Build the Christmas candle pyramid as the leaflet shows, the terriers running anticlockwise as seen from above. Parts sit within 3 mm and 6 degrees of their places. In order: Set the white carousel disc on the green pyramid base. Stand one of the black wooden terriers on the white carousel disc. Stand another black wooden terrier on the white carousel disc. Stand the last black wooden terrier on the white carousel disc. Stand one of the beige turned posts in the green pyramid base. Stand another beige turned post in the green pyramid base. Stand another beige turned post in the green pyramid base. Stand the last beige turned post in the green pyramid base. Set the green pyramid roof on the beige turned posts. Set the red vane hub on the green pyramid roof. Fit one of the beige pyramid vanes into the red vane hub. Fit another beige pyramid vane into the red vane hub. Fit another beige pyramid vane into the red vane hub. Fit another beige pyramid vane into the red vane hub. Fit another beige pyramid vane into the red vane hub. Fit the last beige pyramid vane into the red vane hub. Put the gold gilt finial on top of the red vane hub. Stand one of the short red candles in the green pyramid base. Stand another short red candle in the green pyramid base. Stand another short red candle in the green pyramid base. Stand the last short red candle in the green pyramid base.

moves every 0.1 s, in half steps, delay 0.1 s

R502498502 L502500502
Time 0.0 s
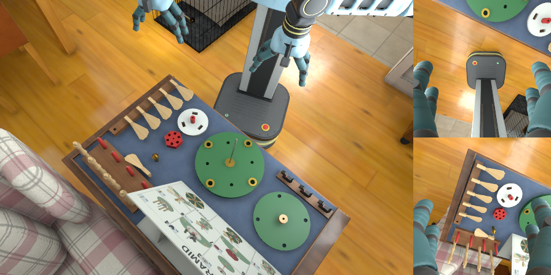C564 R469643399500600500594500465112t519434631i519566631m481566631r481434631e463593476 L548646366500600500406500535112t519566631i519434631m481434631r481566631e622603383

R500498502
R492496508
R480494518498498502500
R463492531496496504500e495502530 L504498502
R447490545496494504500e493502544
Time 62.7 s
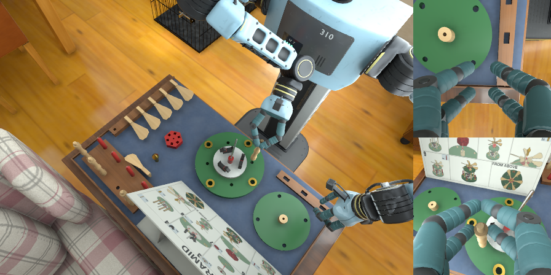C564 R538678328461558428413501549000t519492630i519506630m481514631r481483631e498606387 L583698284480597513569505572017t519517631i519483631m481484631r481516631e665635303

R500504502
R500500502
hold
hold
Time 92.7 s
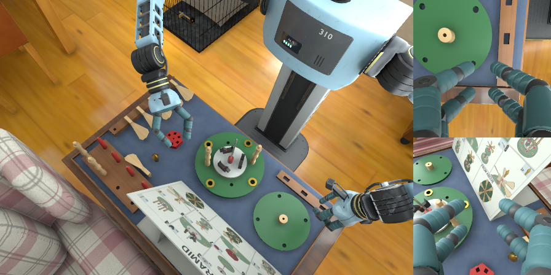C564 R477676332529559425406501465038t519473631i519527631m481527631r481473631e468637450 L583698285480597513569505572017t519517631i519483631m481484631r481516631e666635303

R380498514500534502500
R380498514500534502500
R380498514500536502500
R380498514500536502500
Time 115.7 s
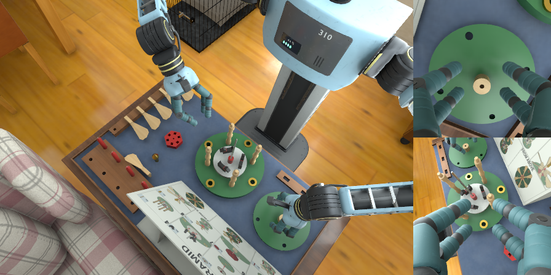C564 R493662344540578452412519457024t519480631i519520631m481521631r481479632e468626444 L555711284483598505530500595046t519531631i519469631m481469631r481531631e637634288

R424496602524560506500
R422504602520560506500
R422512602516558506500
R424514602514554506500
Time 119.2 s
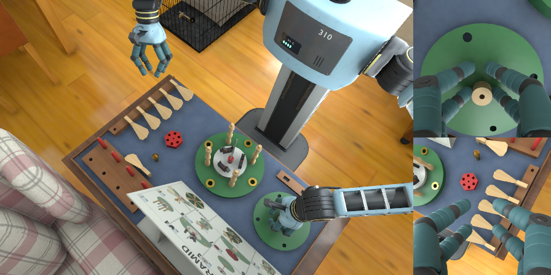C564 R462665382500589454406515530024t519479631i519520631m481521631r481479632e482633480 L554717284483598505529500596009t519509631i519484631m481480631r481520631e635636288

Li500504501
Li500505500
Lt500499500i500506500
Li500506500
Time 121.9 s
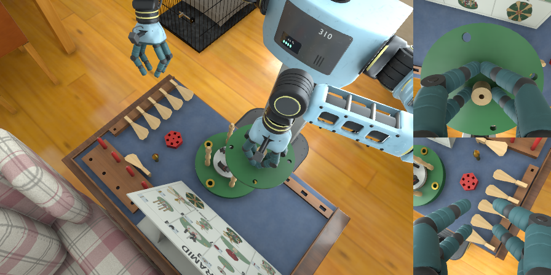C564 R462665382500589454406515530024t519479631i519520631m481521631r481479632e482632480 L529658312492598484412501547000t519504631i519492631m481481631r481518631e605607293

L453522561500466502500
L475526535500480502500
L492522514
L502512502
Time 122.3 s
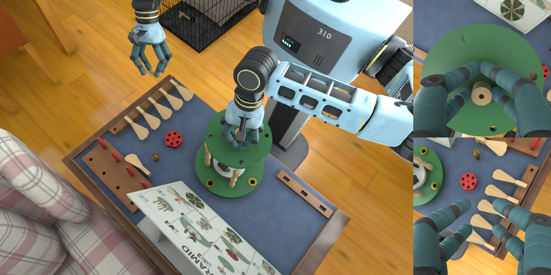C564 R462665383500589454406515530024t519479631i519520631m481521631r481479632e482632480 L519661324497598482403501524000t519504631i519491631m481481631r481518631e591606300

hold
hold
hold
L502498500
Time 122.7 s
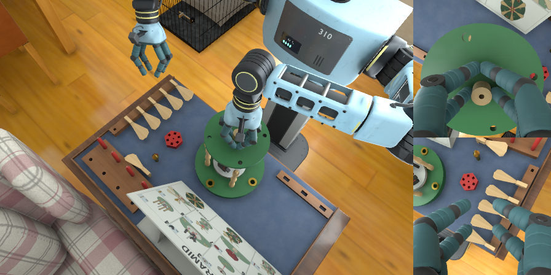C564 R462665382500589454406515530024t519479631i519520631m481521631r481479632e482632480 L519663324496598483403501523000t519504631i519491631m481481631r481518631e590606300

Li500503499
hold
Lt500499499
L504500500502502500500
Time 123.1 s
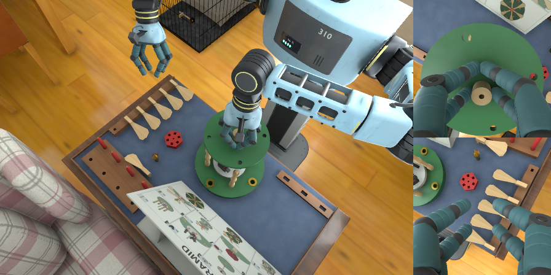C564 R462665383500589454406515530024t519479631i519520631m481521631r481479632e482632480 L519663324496598483403501524000t519504631i519491631m481481631r481518631e590606300

L504504500502502498500
L504506500504502498500t500498499
L504506500502502498500
L502504500
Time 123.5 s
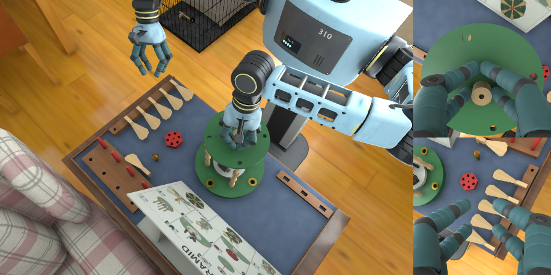C564 R462665383500589454406515530024t519479631i519520631m481521631r481479632e482632480 L519664324497599484403501524000t519505630i519491631m481481631r481518631e590607300

Li500504498
L504504502
L504508502
L504522500
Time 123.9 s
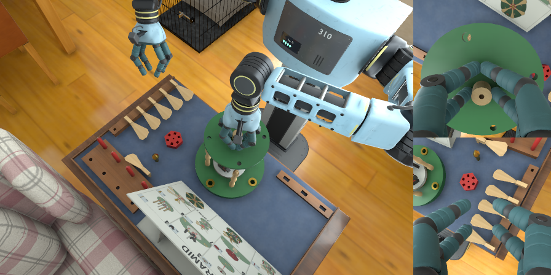C564 R462665383500589454406515530024t519479631i519520631m481521631r481479632e482632480 L519664324497599484403502525000t519505630i519492630m481481631r481518631e590607300

L502542500
L504560500e492518496
L504570500i500503499
L504564500
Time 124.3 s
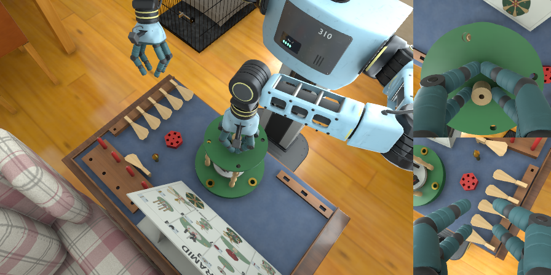C564 R462665383500589454406515530024t519479631i519520631m481521631r481479632e482632480 L519671324498599484403502525000t519505630i519492630m481481631r481518631e589610299

L504548502
L504528502
L504512500
hold
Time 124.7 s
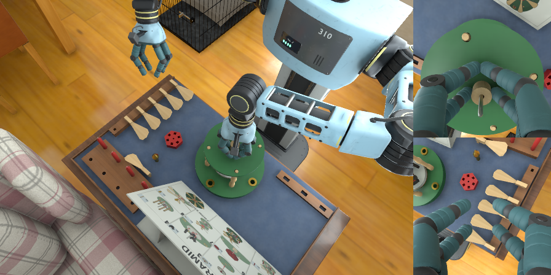C564 R462665382500589454406515530024t519479631i519520631m481521631r481479632e482632480 L519681324498599484403502525000t519505630i519491631m481481631r481518631e588613298

hold
L502500500
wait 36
Li500504498
hold
hold
hold
hold
hold
hold
hold
hold
hold
hold
hold
Li500503499
hold
hold
hold
hold
hold
hold
hold
hold
hold
hold
hold
hold
hold
hold
hold
hold
hold
hold
hold
hold
hold
hold
hold
hold
Li500504499
hold
hold
hold
R510518482506490506500t500491500i500509500m500508500r500492500 L502498500t500499500i500503499r500496499
R515538462510478512500t500480500i500521500m500520500r500480500 Lt500506500i500496499m500501499r500499499
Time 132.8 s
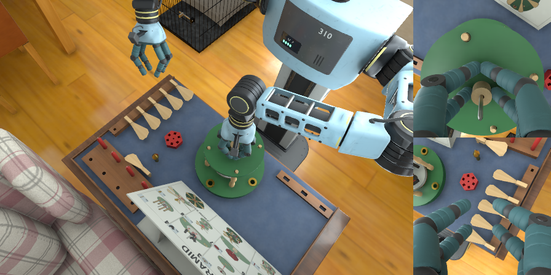C564 R462665383500589454406515530024t519479631i519520631m481521631r481479632e482632480 L519681324497599484403502525000t519505630i519492631m481481631r481518631e588613298

R523562444518460518500 Lt500516501i500487500m500497500r500504500
R525576436524448522500r500488499 L504494498t500519500i500483500m500495500r500506500
R527580435528438523500i500505499e450482401 L504476500t500514500i500487501m500495500r500506500
R525580438528434523500e456480395 L506456498r500503500
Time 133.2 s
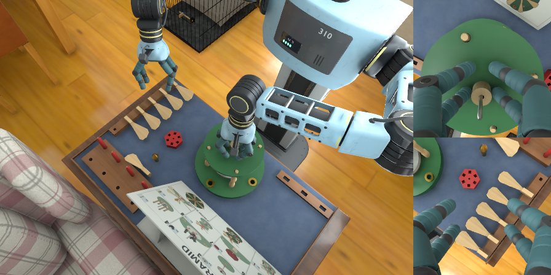C564 R465675374500593463401505511062t519461632i519539632m481539632r481461632e476630470 L519681324497599484403502525021t519519631i519482631m481479631r481521631e588613298

R525576442528432519500e464486389 L516444478504494502500
R525576442528430517500 L529442449510490504500t500500501i500499500
R525576440528430513500 L546458417514484506500t500499500
R525580438528432511500 L560478399518480508500
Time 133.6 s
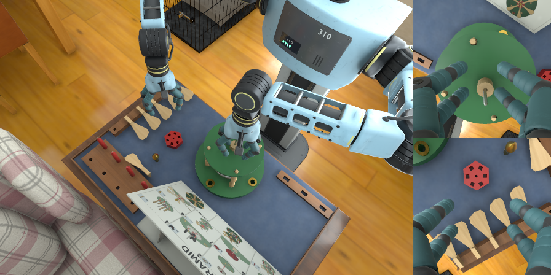C564 R469689364501598480405494470064t519460631i519540631m481541631r481460631e469628451 L521673321497599486403500523034t519525631i519475631m481475631r481524631e593611297

R523584442524438508500 L576494396520476508500e613522460
R521584450520446504500 L590500406524474508500e623526468
R515576468514464502500 L605500424526472505500e630526479
R510564484508480502500 L615500438526470505500
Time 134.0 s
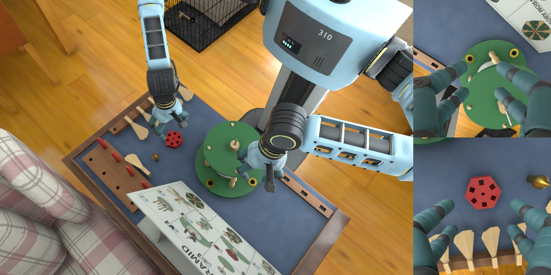C564 R472704354500600497424498435064t519460631i519540631m481541631r481460631e467630430 L533670303493600498401493509033t519524631i519475631m481475631r481524631e613614290

R504542498 L619498448526470503500
L623502454528470501500
R500504502498500500500 L623508460530470499500
L625518470530470499500
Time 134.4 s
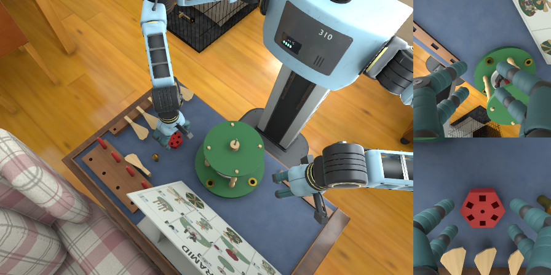C564 R474713352500600501430500428064t519460631i519540631m481541631r481460631e468634424 L554670293488598513401489489033t519524631i519475631m481475631r481524631e637621290

L622534486528472497500
L618548502528474497500
L610562520526476495500
L603568532524478496500
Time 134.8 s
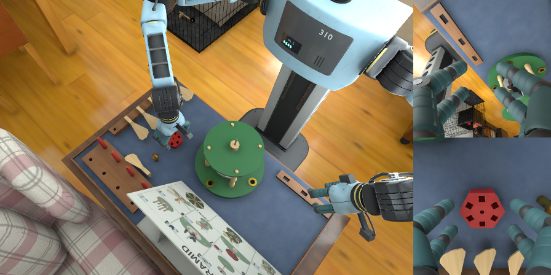C564 R474713351500600500430500428064t519460631i519540631m481541631r481460631e468634424 L575675289484595528405492470033t519524631i519475631m481475631r481524631e657630297

L589568536520482496500
L573558533516488496500
L544538521
L520516512504498498500
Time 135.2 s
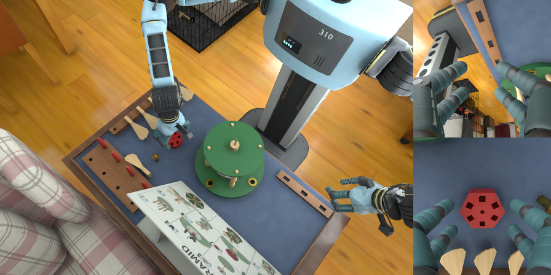C564 R474713352500600500430500428064t519460631i519540631m481541631r481460631e468634424 L591687295481591538409498458033t519524631i519475631m481475631r481524631e671636308

hold
hold
hold
hold
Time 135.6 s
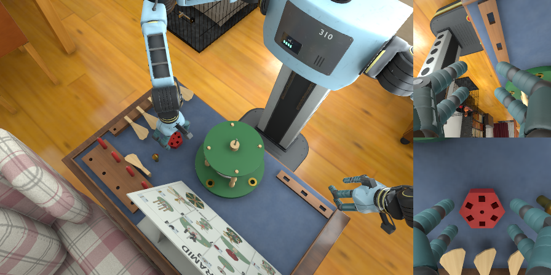C564 R473713351500600500430500428064t519460631i519540631m481541631r481460631e468634424 L594689296481590540410500457033t519524631i519475631m481475631r481524631e672636310

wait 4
R500514502t500504500i500495500m500496500r500505500
R500528502
R500534502t500504500i500495500m500496500r500505500
R500528502t500505500i500495500m500495500r500505500
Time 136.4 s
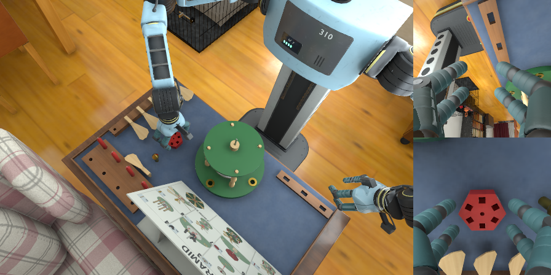C564 R473715352500600500430500428059t519462631i519537631m481538631r481463631e468635424 L594689296481590540409500458033t519524631i519475631m481475631r481524631e672636310

R502516502t500505500i500495500m500495500r500505500
Rt500505500i500495500m500495500r500505500
Rt500505500i500495500m500495500r500505500
Rt500506500i500495500m500495500r500505500
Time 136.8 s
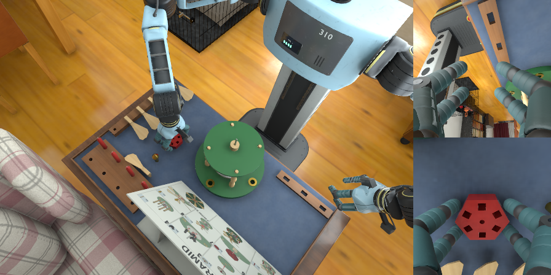C564 R474719351500600500430500428048t519468632i519532631m481533631r481468631e469637423 L594689296481590540409500458033t519524631i519475631m481475631r481524631e672636310

R500500502t500506500i500495500m500494500r500505500
Rt500501500i500499500m500498500r500501500
Rt500510497i500484496m500484496r500515496
Rt500520493i500470489m500469489r500530489
Rt500526489i500461482m500460482r500539482
